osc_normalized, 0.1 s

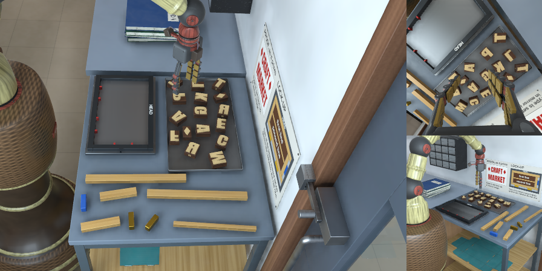R 657 28 171, -1 -1 -100, 63 77 -2, 75. Base. Camera 573 -1047 1197, 10 63 -77, 99 -5 9

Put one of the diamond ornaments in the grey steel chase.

[0.134, 0.067, -0.065, 0.001, 0.004, -0.144, 0.13, 0.000, 0.000, 0.000]
